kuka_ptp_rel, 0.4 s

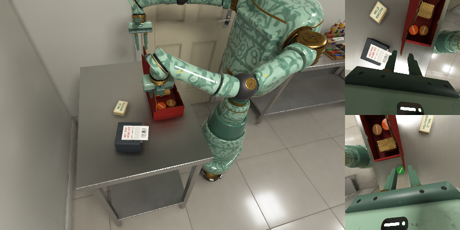R joints 87 34 -77 66 129 -105 -23, 575 -205 247, 2 31 -95, 100 -5 1, 30. L joints 78 17 -51 53 116 -123 -21, 596 144 247, -1 -31 -95, -100 6 0, 30. Torso joints 456. Base. Camera 750 699 809, -25 -59 -77, -95 32 7

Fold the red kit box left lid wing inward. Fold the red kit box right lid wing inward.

R: PTP_REL {A1 -4.90, A2 -1.51, A3 0.26, A4 -0.44, A5 -5.44, A6 5.43, A7 -2.68}
L: PTP_REL {A1 -4.27, A2 -1.40, A3 0.01, A4 -0.45, A5 -5.95, A6 5.89, A7 -4.12}
